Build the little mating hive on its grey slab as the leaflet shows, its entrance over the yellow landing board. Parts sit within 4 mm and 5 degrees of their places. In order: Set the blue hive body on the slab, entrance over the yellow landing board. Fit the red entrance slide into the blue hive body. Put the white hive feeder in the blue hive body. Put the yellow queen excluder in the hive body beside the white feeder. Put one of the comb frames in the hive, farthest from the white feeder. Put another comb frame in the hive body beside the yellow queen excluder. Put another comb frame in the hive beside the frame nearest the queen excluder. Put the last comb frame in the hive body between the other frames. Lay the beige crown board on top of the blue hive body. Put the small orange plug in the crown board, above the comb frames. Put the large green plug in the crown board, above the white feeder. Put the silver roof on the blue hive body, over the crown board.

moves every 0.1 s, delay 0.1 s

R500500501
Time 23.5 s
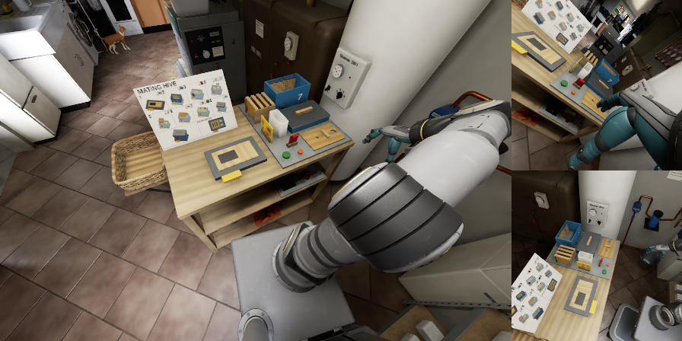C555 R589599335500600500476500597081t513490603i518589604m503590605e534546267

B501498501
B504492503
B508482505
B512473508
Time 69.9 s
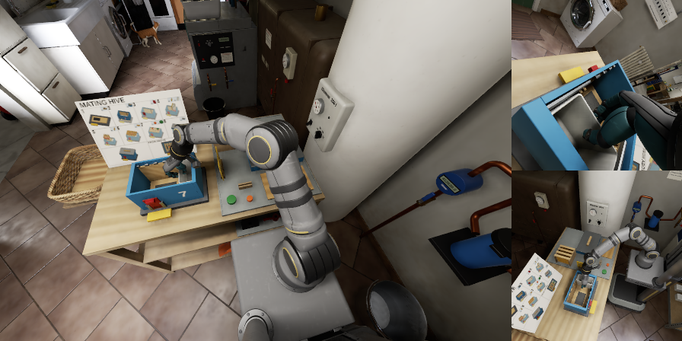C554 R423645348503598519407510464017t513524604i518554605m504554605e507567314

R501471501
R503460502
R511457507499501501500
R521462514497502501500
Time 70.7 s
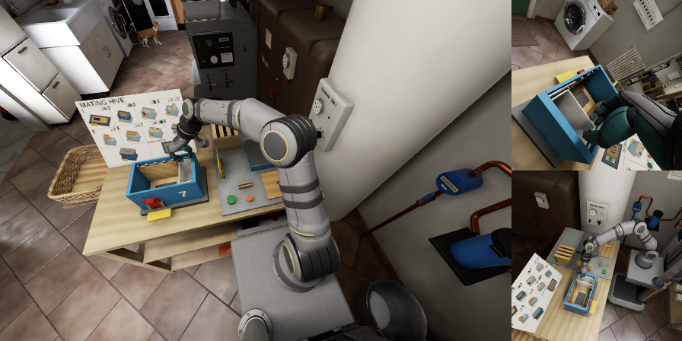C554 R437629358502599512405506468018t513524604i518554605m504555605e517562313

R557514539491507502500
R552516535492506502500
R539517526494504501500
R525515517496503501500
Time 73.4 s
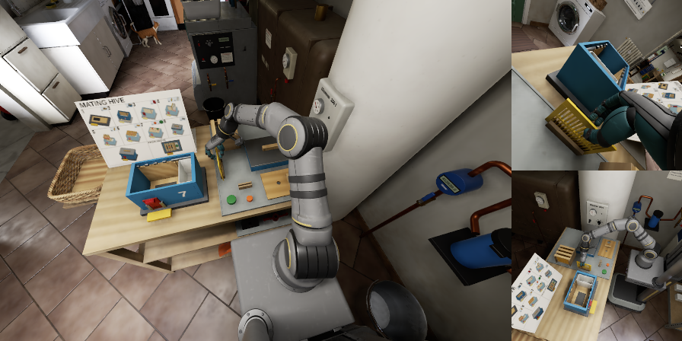C554 R457646372503600502403503474012t513527604i518552605m504551605e524570322

Ri500496500m500496500
Rt499503500i500496500m500496500
Rt499503500i500496500m500496500
Rt500503500i500495500m500496500
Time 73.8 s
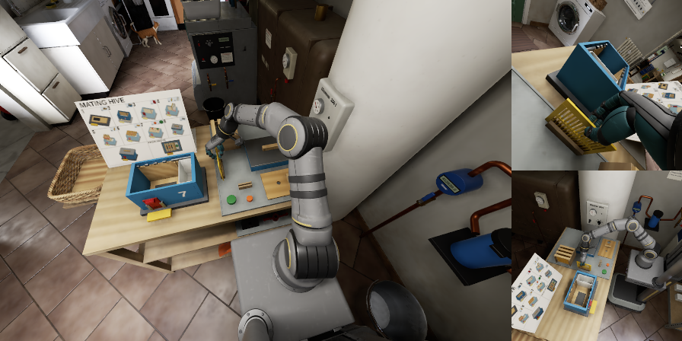C554 R457646372503600502403503474005t513530604i518547605m504547605e524570322

Rt500503500i500495500m500496500
Rt500504500i500495500m500496500
Rt500504499i500498499m500500499
Rt501509496i499495497m500499498
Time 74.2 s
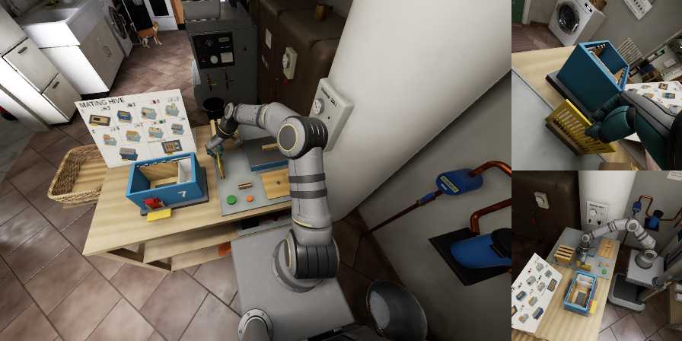C554 R457646372503600502403503474001t512530605i518544606m503544605e524570322

Rt502513495i499493496m500497498
R500497501i499494496
R500492500t502515495i500493496m500496499
R500483500
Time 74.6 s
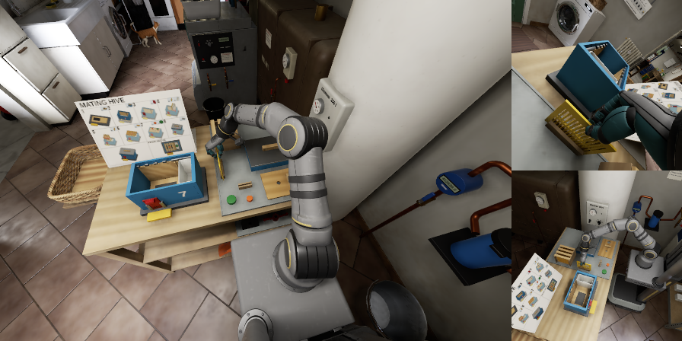C554 R457646372503600502403503475000t513532604i517544605m503544605e524570322

R500472500i500491496
R499462500
R497455498
R493451495
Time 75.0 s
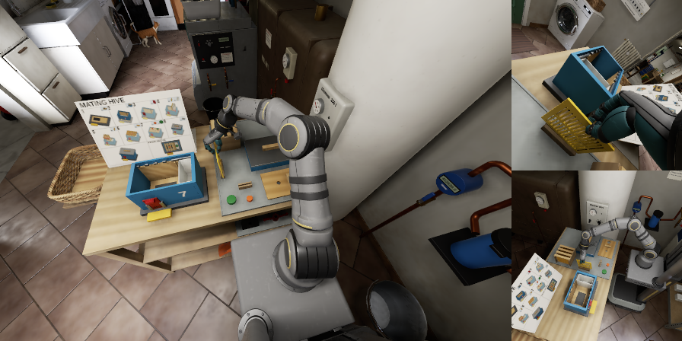C554 R456635371503600502403503475000t513532604i519544605m503545605e524567319

R489449492
R482449488
R475450484500500501500
R466452478
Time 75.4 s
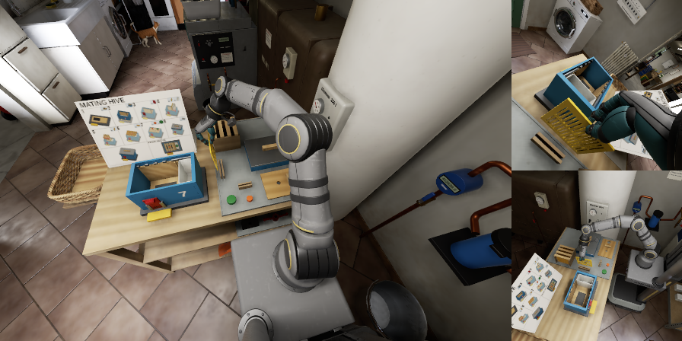C554 R451619368503600502403503475000t513532604i519544605m503545605e521563315

R459456474499500501500
R453460470499500501500
R449466467
R449474467499500502500
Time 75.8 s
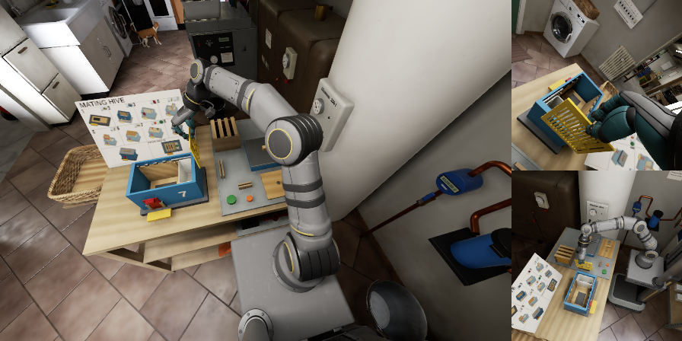C554 R436605359502600501403502474000t513532604i519544605m503545605e515562312

R452485469
R460500475
R470514481
R482521488500500501500
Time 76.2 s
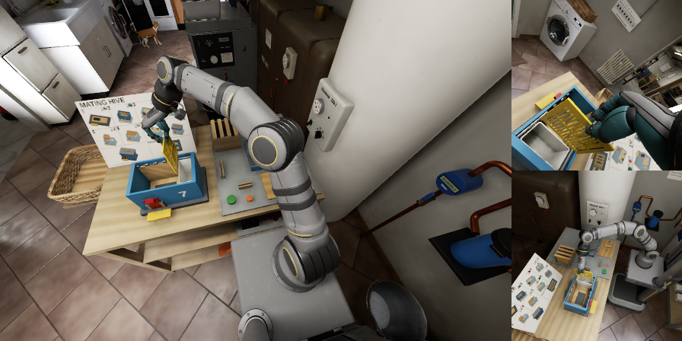C554 R422603349501600500403501474000t513532604i519544605m503545605e508564311

R491521494
R497515497
Rt501513495m501494497
R501503500
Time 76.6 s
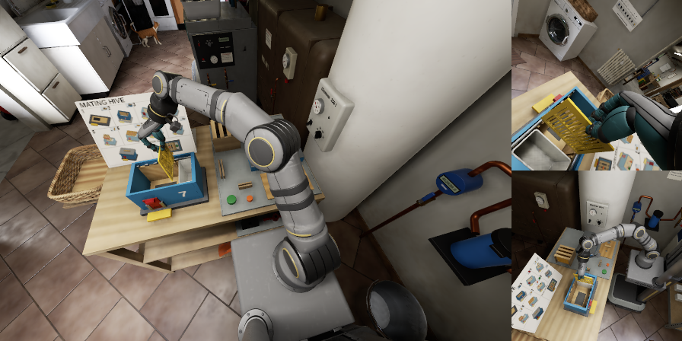C554 R419609347500600500403500474000t513532604i519544605m504544605e507564311

hold
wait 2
R501501501501500501500
R501502501502500502500
R502503500503501503500
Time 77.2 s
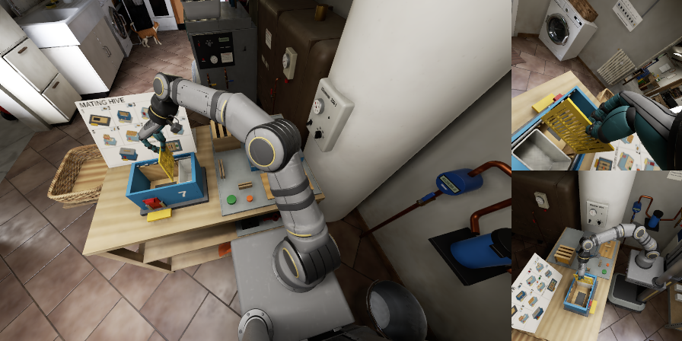C554 R420609347499600501403500474000t513532604i519544605m504544605e508564311

R502505500504501504500
R502507500504501503500
R502510500504501502500
R501513500
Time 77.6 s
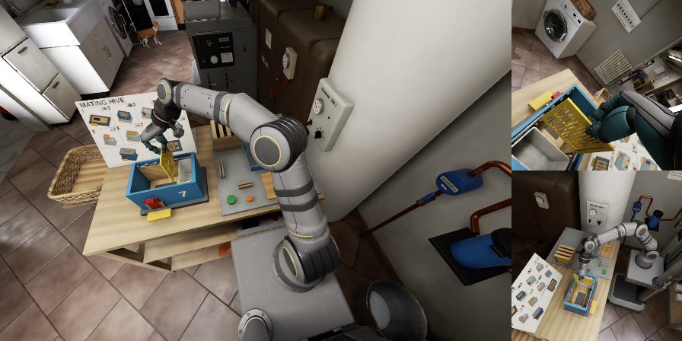C554 R420612348496600506403497476000t513532604i519544605m504544605e510561309

R501514500501500501500
R501514500
R501513501
R501512501
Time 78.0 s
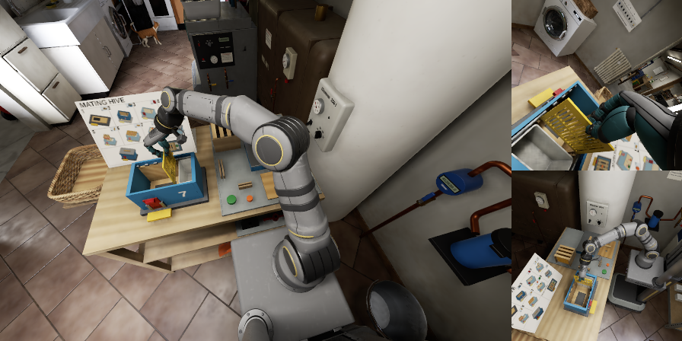C554 R420617348495600507403497475000t513532604i519544605m504544605e511561310

R501511501
R501512500
R501514500
R501521500
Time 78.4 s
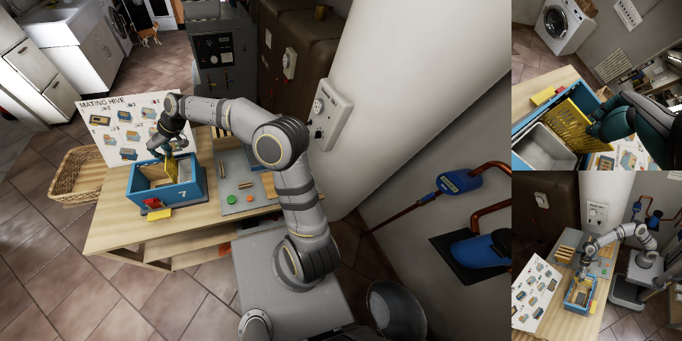C554 R420621348495600507403497475000t513532604i519544605m504544605e511562310

R501527500t502513495
R501532501
R501535500
R501534500
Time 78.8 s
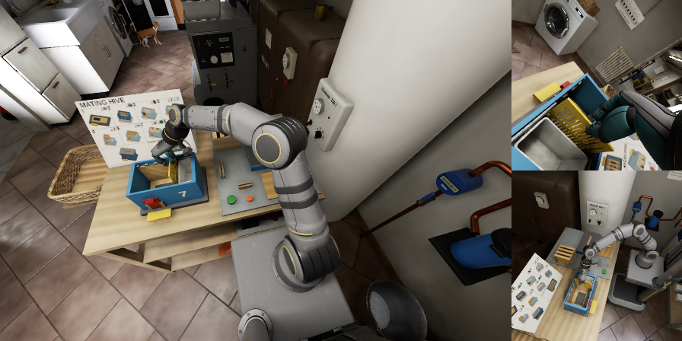C554 R420631348495600506403497475000t513532604i519544605m504544605e510564313

R501530500
R500523500
R500516501
hold
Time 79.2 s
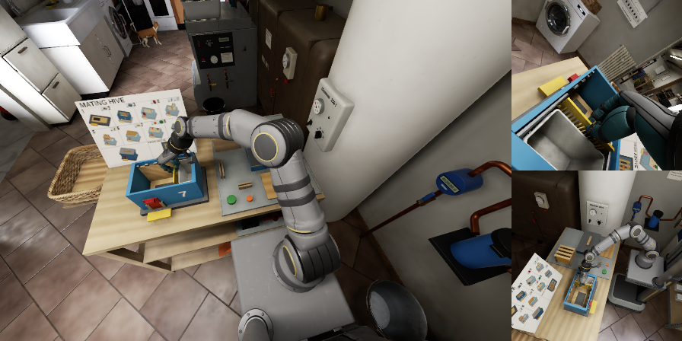C554 R420639348495600506403497475000t513532604i519544605m504544605e510567315

hold
R501500500
hold
hold
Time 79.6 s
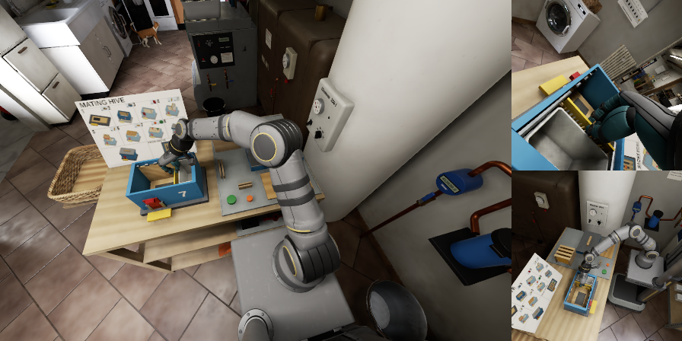C554 R420640348495600507403497475000t513532604i519544605m504544605e509567316

Rt501510497i498493497m500496498
Rt500503499i499498499m500499499
R500499500t500499500i500501500m500501500
Rt500499500i501501500m500501500
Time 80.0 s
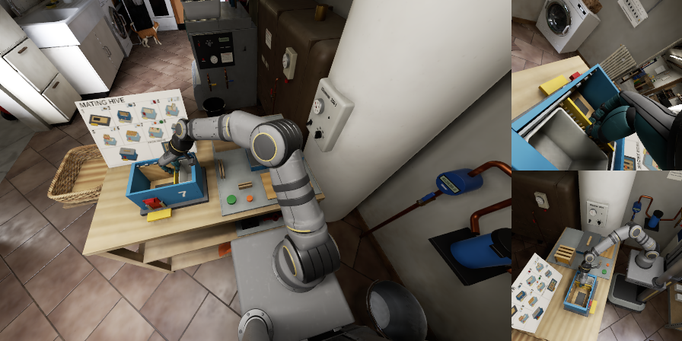C554 R419640348495600507403497475001t513531604i518545605m504545605e509567316

Rt500498500i501502500m500502500
Rt500497500i501502500m500503500
Rt500495500i500504500m500504500
Rt500495500i500503500
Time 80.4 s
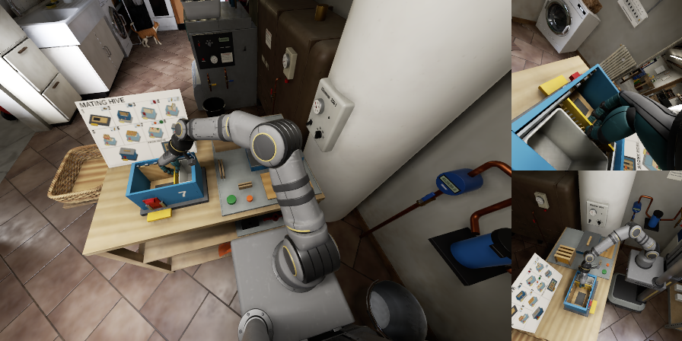C554 R419640348495600507403497476005t513530604i519547605m504548605e509567316

Rt500494500
hold
Rt500494501
R501497500t500494501
R501495500t500493502
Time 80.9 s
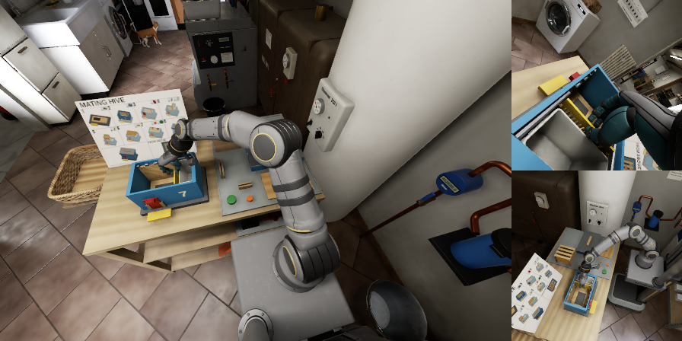C554 R419640347495600507403497475008t513529603i519549605m504550605e509567316

R500490500
R500485501t500493502
R501475503501500500500
R503469507502500500500t500499500i500501500m500501500
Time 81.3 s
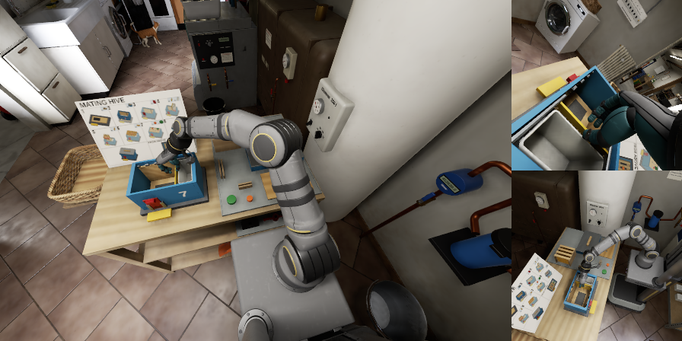C554 R419636348495600507403497476015t513522605i519549605m504550605e509566314

R510470521505500501500t500504500i500502500m500502500
R517477537508500502500i499502500
R523489553511500502500t500504500
R526499562513500503500i499501500
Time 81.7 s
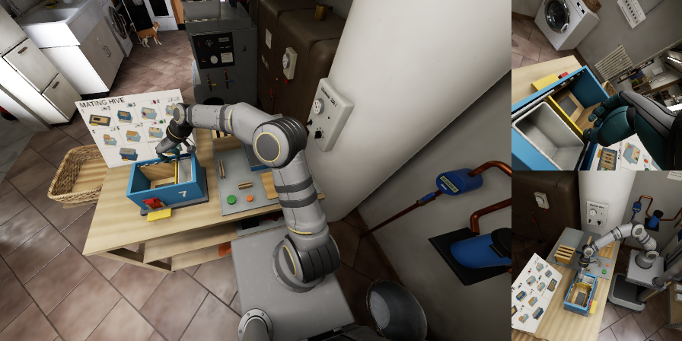C554 R423628358494599514403497475013t513526605i518551605m504552605e512565315

R528506566515500503500
R529510567516500503500
R529511568516500503500
R528512568515500503500
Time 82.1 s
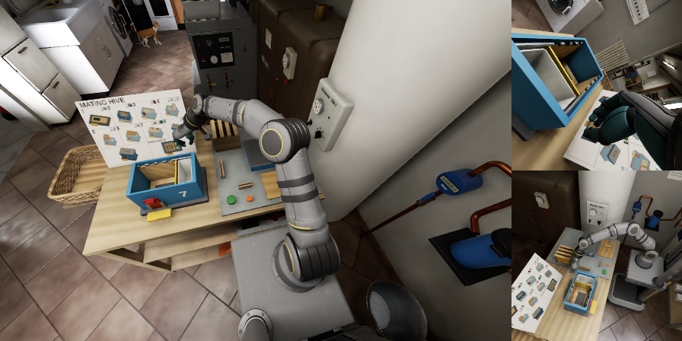C554 R431631380490595531403498475012t513527605i518552605m504552605e515571321

R528513568515500503500
R529513567515500503500
R528512564515501502500
R526511559514501502500
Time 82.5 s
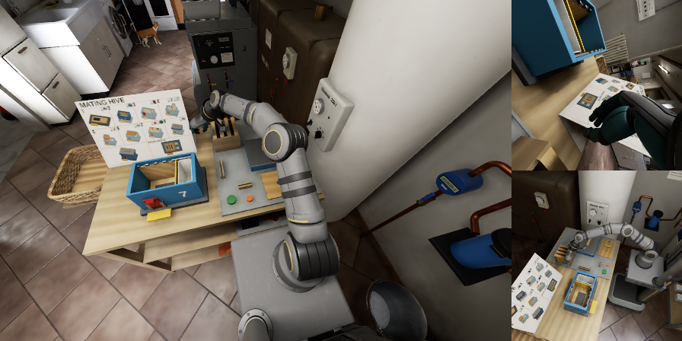C554 R440635403487588546403499474012t513527605i518552605m504552605e517581328

R520509546512501502500
R514507533508500502500
R508503518505500501500
hold
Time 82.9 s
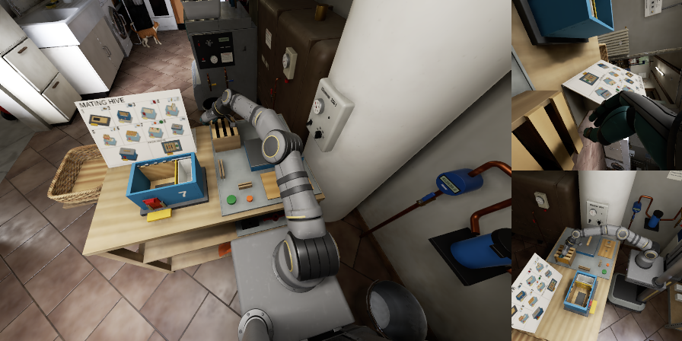C554 R445637416485582555403500474012t513527605i518552605m504552605e516590332

hold
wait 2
Rt500499500i500502501
Rt499491501i499511502m500494495
Rt499478502i497524502m501485480
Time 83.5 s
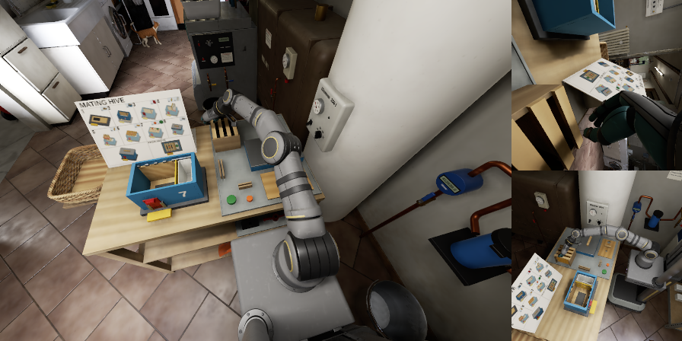C554 R445637416485582556403500475015t513525605i518555606m504550604e516590332

Rt500468499i496531498m501485467
Rt500471497i496526496m501492469
Rm501500478
Rt500491498m500501489
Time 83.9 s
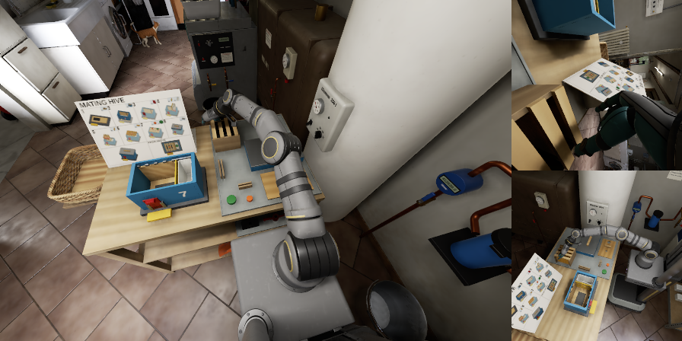C554 R445637416485582556403500475053t512495605i514586605m505536570e516590332

hold
hold
R501500500t500510501i500495501m500500499
R501501500t500512501i500489501
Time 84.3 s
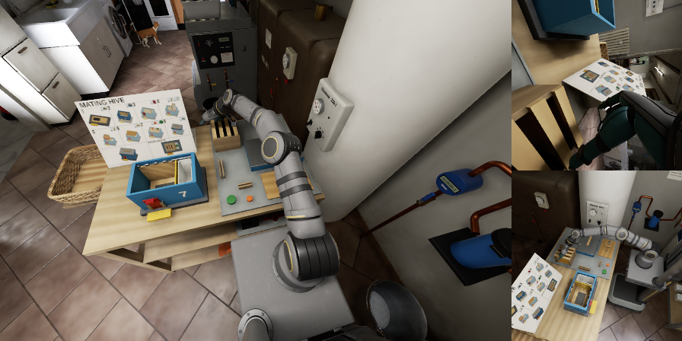C554 R445637416485582556403500475058t512492604i513588604m505537563e516590332

Rt500512501i500489501
R500502500t500512500i500488500
R500503500t500512500i500487500
R500504500t500512500i500488500
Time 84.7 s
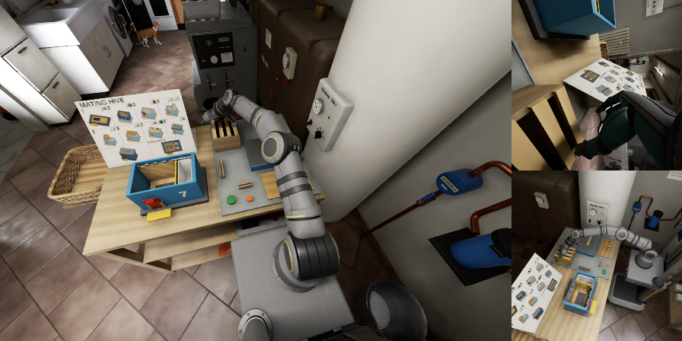C554 R445638416485582556403500475034t512507605i513572605m505537562e516591332

R500505500t500511500i500488500
R501507500t500509500i500490500
R500511499t500507500i500495500
R501514499t500502500i500496500
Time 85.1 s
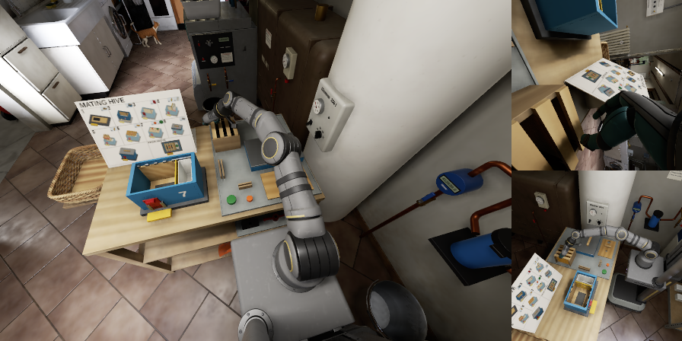C554 R445641416485582556403500475017t512519605i513559605m505537562e516592332

R500516499
R501516500t500505499i500493499m500500499
R500513500t500503499i500498499m500499500
R500510500t500501500i500501500m500500501
